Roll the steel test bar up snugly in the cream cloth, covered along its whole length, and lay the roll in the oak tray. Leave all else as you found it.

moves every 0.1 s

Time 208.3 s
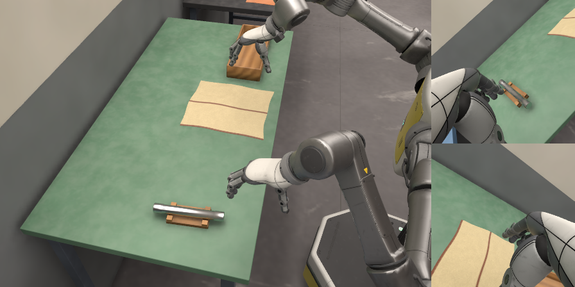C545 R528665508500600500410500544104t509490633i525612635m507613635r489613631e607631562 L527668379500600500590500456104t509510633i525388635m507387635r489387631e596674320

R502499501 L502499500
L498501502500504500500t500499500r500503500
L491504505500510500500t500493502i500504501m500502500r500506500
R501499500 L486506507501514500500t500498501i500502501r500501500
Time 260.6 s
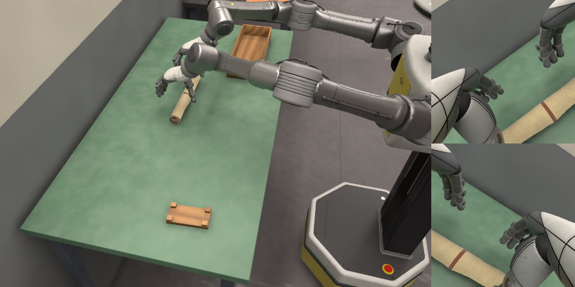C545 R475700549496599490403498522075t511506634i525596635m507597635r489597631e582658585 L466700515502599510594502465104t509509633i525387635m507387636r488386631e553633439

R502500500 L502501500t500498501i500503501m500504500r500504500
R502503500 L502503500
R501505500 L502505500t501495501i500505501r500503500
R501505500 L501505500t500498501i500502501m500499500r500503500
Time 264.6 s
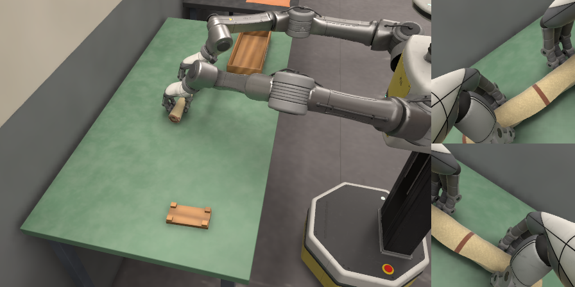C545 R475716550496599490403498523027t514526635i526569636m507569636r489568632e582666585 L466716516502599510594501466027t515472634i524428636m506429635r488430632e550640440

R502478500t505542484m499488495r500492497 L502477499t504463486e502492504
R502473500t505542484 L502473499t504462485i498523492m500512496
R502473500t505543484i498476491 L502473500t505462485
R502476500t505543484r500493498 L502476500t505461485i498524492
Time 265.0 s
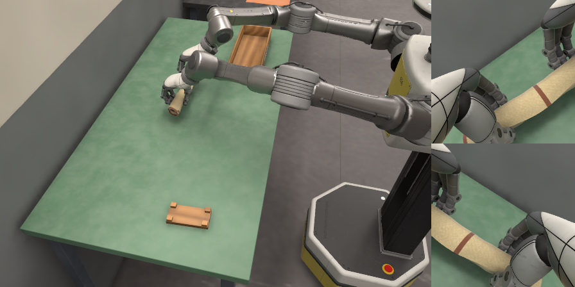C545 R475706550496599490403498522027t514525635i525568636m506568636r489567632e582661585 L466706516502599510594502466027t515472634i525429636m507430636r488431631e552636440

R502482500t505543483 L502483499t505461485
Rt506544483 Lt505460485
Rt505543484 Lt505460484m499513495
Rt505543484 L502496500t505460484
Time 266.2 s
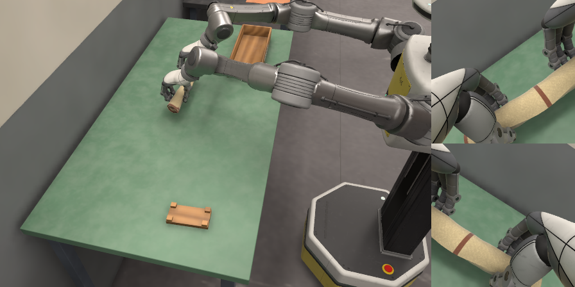C545 R475703550496599490403498523028t514524636i525568636m506567636r488567632e582659585 L466703515502599510594502466027t515473635i526429636m507430636r488432631e552634439

Rt505538488 Lt505459484
Rt505538488 Lt505459484
Rt505538488 Lt505459484
Rt505537488 Lt505459484
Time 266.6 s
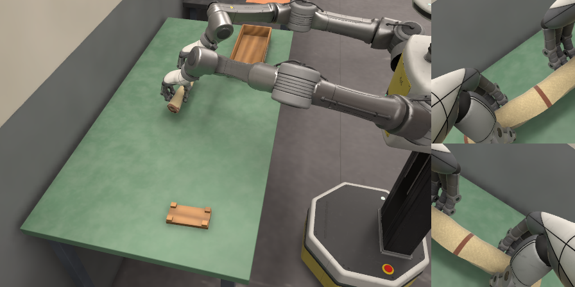C545 R475703550496599490403498522028t514524636i525568636m507567636r488567632e582659585 L466703515502599510594502466027t515473635i526430636m507430636r488432631e552634439

Rt505538488 Lt505459484
Rt505538488 Lt505459484
Rt505539488 Lt505459484
Rt505539488 Lt505458484
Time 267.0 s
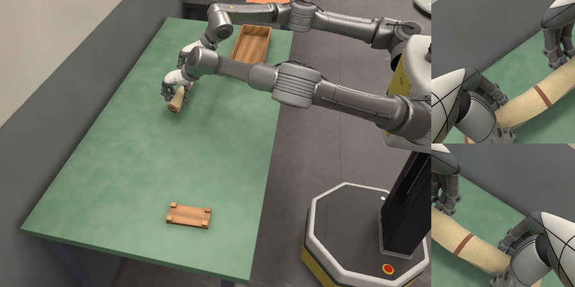C545 R475703549496599490403498522028t514524636i525568636m507567636r488567632e582659585 L466703515502599510594502466027t515474635i526430636m507431636r488432631e552634439

Rt505539488 Lt505458484
Rt505538488 Lt505458484
Rt505538488 Lt505458484
Rt505537488 Lt505458484
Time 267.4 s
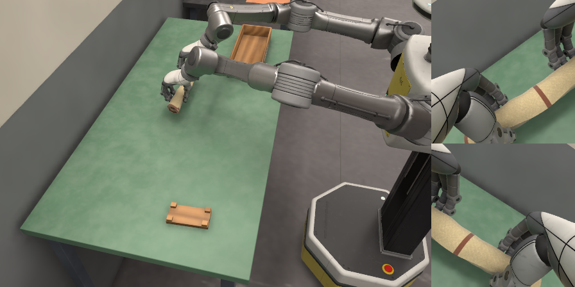C545 R475703549496599490403498523028t514524636i525568636m507567636r488567632e582659585 L466703516502599510594502466027t515474635i526430636m507431636r488432631e552634439

Rt505537488 Lt505458484
Rt505537488i498481493 Lt505458484
Rt505537488 Lt505458484
Rt505537488 Lt505458484
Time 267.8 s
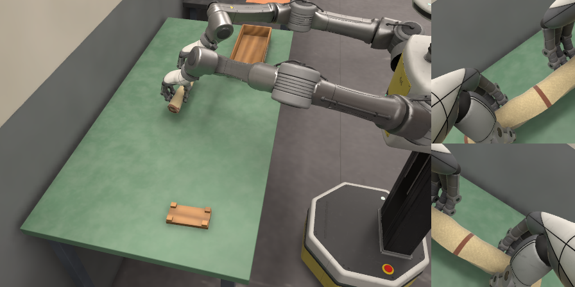C545 R475703549496599490403498523028t514524636i525568636m507567636r488566632e582659585 L466703516502599510594502466027t515474635i526430636m507431636r488432631e552634439

Rt505537488 Lt505458484
Rt505537488 Lt505458484
Rt505538488 Lt505458484
R505493503t505538488i497480493 L505493503t505458483
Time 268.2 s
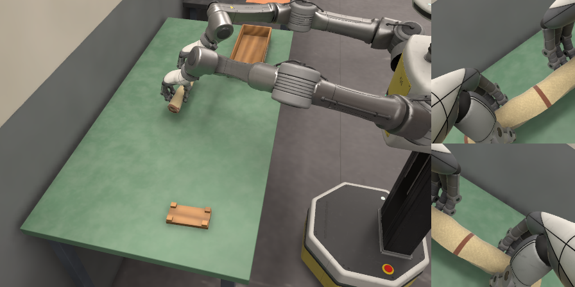C545 R475703549496599490403498522028t514524636i525567636m507567636r488566632e582659585 L466703516502599510594502466027t515474635i526430636m507431636r488432631e552634439

R510487509t505538488 L510487508t505458483
R518480517t505538488 L518480516t505458484
R525476525t505538488i498480493 L526477524t505458484e506485513
R532479530t505537488i498481493 L532478529t505458484e507483516
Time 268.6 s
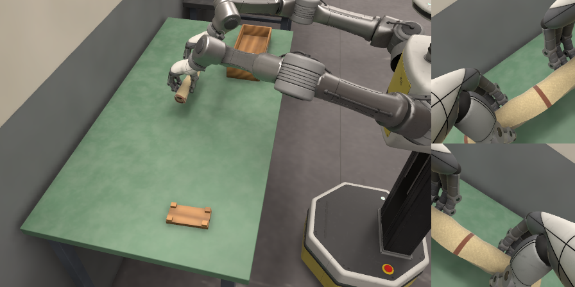C545 R482696557495599491403497523028t514524636i525568637m507567636r488566632e586656594 L473696523502599510594502466027t515473635i526430636m507431636r488432631e554629441

R536485533t505537489 L537485532t505458484e507486516
R538491534500499499500t505537489 L540492533t505458483e506489517
R539495535t505538488e529505539 L541495533t505458483e506491519
R541497535t505537488 L542497533t505458483e506492520
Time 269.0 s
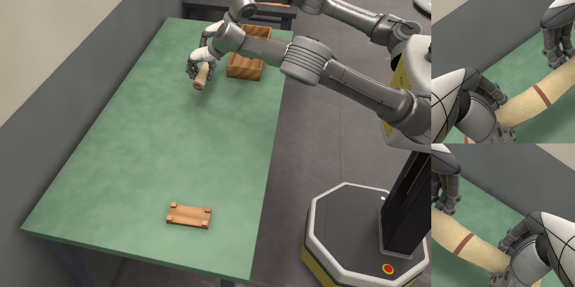C545 R498694572495599490402497522028t514523636i525567636m507567636r488566632e598655613 L489694538501599510594502466027t515473635i526429636m507430636r488432631e558622447

R541498534t505537489 L541498532500500499500t505458483i496524491e506494522
R540497534t505538488 L541498532t505458484e507494524
R540498533500499499500t505538488i498481493 L541497532500500500500t505458483
R539497533t505538488 L541498531t505458483
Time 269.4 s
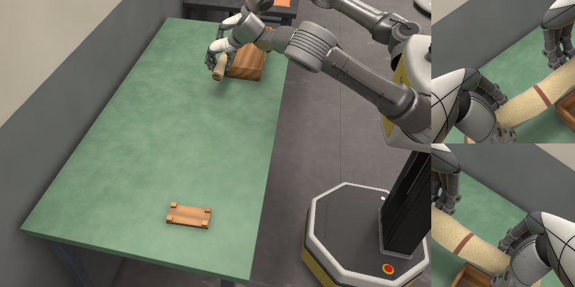C545 R514694586495599490402497521028t514523636i525567636m507567636r488566632e614656628 L506694552501599510594502467027t515473635i526430636m506430636r488432631e561618456

R540497533t505538488 L541498531t505458483
R538497532t505538488 L539498530t505458483e510497527
R535497529t505537488 L535498527t505458483e511497527
R530497525500499499500t505538488 L531498523500500500500t505458484
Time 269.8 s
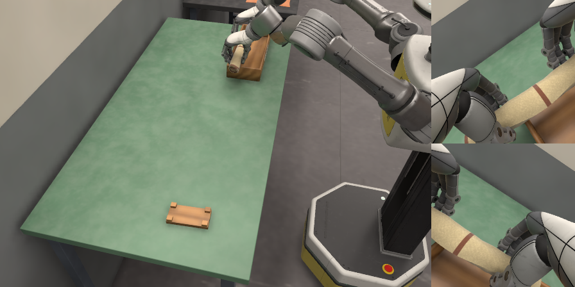C545 R529694599495599490402497521028t514523636i526567636m507567636r488566632e631655638 L521694565501599510594502467027t515473635i526429636m506430636r488432631e565615467

R525498520t505538488 L525498519t505458484
R517498514t505538488 L518498512t505458484
R508497506t505538488 L509497504501500499500t505458483m500513495
Rt505538488 Lt505458483
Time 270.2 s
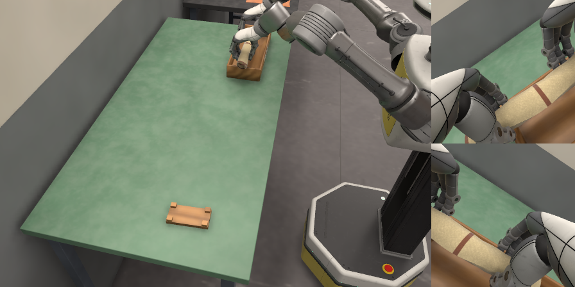C545 R535694605496599490402498520028t514523636i526567636m507567636r488566632e640655642 L527694570502599510595502468027t515473635i526429636m507430636r488432631e568615472

Rt505537488 Lt505458483
Rt505538488 Lt505458484i496525491
Rt505538488 Lt505458484
Rt505538488 Lt505458484
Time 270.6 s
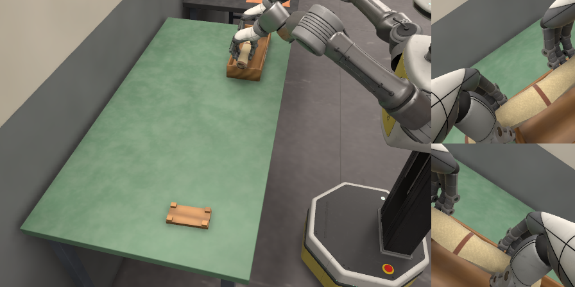C545 R535694605496599490402498520028t514523636i526567636m507567636r488566632e640654641 L527694570502599510595502468027t515473635i526429636m507430636r488432631e568615472

Rt505538488 Lt505458483m499514495
Rt505538488 Lt505458484
Rt505538488 Lt505459484
Rt505538488 Lt505459484
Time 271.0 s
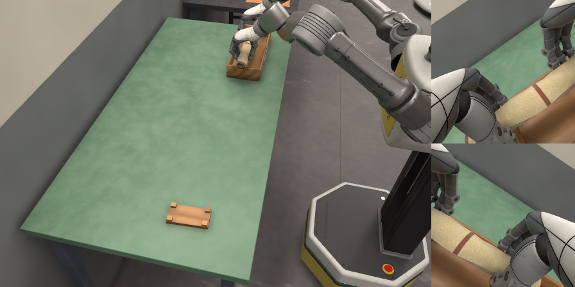C545 R535694605496599490402498520028t514523636i526567636m507567636r488566632e640654642 L527694570502599510595502468027t515473635i525429637m507430637r488432631e568615472

Rt505538488 Lt505459484
Rt505537488 Lt505460484
Rt505537488 Lt505460485i497524491
Rt505538488 L501498498t505461485r500504499
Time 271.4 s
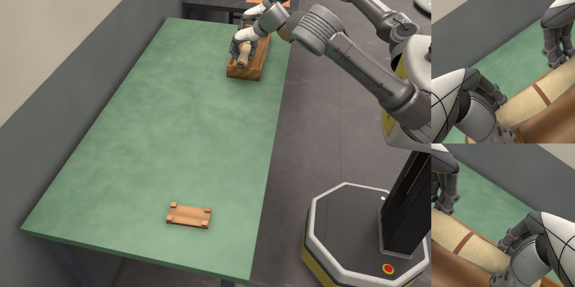C545 R535694605496599490402498520028t514523636i526567636m507567636r488567632e640654642 L527694570502599510595502468027t515473635i525429637m507430637r488432631e568615472

Rt505538488 Lt505461486i497524492
Rt505538488 Lt505461486m499513495
Rt505538488 Lt505461486
Rt505538488 Lt505461486i497523492
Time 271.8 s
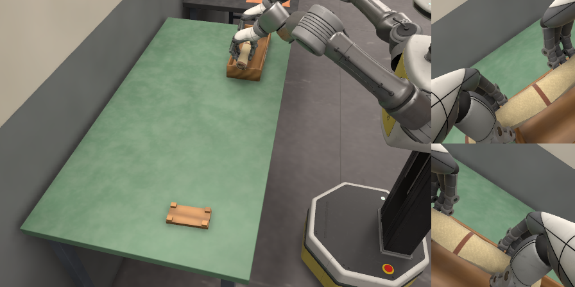C545 R534694605496599490402498520028t514523636i526567636m507567636r488567632e640654641 L527694570502599510595502468027t515473635i526429637m507430637r488432631e568615472

Rt505538488 Lt505462487
Rt505538488 Lt505463487
Rt505537488 Lt505463487
Rt505538488 L501497498t504464487i497522492
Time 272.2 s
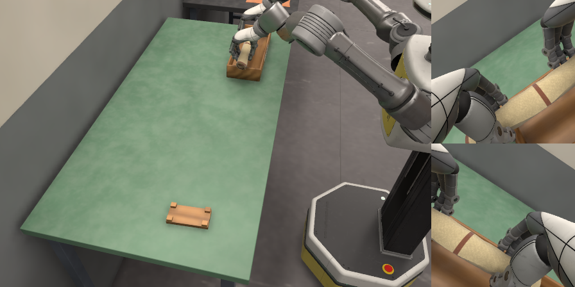C545 R535694605496599490402498520028t514523636i526567636m507567636r488567632e640654642 L527694570502599510595502468027t515473636i526429637m507430637r488432631e568615472

Rt505538488 Lt504464488
Rt505538488 Lt504464487
R502497500t505537489 L502497499t505463487i496522492
R505497509t505538488 L505497509t505463487
